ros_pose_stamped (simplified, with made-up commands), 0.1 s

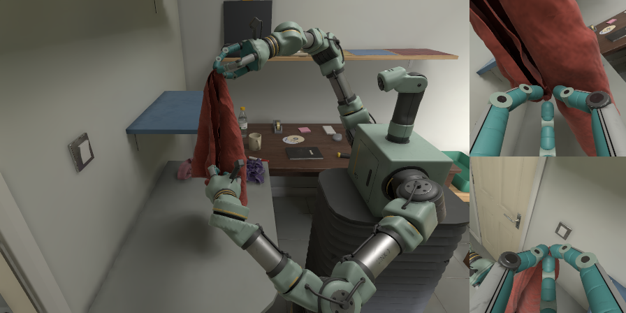R 575 50 1400, 81 52 -26, 49 -85 -17, 2, tips 0 -7 147, 8 7 148, -7 6 148. L 583 118 1100, 19 -97 -17, -98 -19 0, 16, tips 0 17 146, 13 -8 146, -14 -8 146. Base. Camera 496 806 1543, 5 -88 -48, -100 -5 -2
right_pose: {position: {x: 0.5751, y: 0.0496, z: 1.3996}, orientation: {x: -0.779, y: -0.156, z: -0.565, w: 0.222}}
right_gripper: {position: 0.0019}
right_thumb: {thumb_x: 0.0000, thumb_y: -0.0073, thumb_z: 0.1475}
right_index: {index_x: 0.0077, index_y: 0.0069, index_z: 0.1480}
right_middle: {middle_x: -0.0072, middle_y: 0.0057, middle_z: 0.1479}
left_pose: {position: {x: 0.5828, y: 0.1183, z: 1.0998}, orientation: {x: 0.591, y: -0.487, z: 0.497, w: 0.410}}
left_gripper: {position: 0.0162}
left_thumb: {thumb_x: 0.0000, thumb_y: 0.0167, thumb_z: 0.1459}
left_index: {index_x: 0.0135, index_y: -0.0079, index_z: 0.1458}
left_middle: {middle_x: -0.0137, middle_y: -0.0081, middle_z: 0.1461}
base: {forward: 0.0000, left: 0.0000, turn_left: 0.000}

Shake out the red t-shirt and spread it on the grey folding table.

right_pose: {position: {x: 0.5751, y: 0.0496, z: 1.3997}, orientation: {x: -0.779, y: -0.156, z: -0.565, w: 0.222}}
right_gripper: {position: 0.0337}
right_thumb: {thumb_x: 0.0000, thumb_y: 0.0195, thumb_z: 0.1293}
right_index: {index_x: -0.0240, index_y: -0.0142, index_z: 0.1198}
right_middle: {middle_x: 0.0238, middle_y: -0.0134, middle_z: 0.1198}
left_pose: {position: {x: 0.5830, y: 0.1183, z: 1.0997}, orientation: {x: 0.591, y: -0.486, z: 0.497, w: 0.409}}
left_thumb: {thumb_x: 0.0000, thumb_y: 0.0159, thumb_z: 0.1458}
left_index: {index_x: 0.0138, index_y: -0.0080, index_z: 0.1460}
left_middle: {middle_x: -0.0139, middle_y: -0.0084, middle_z: 0.1463}
base: {forward: 0.0000, left: 0.0002, turn_left: 0.000}
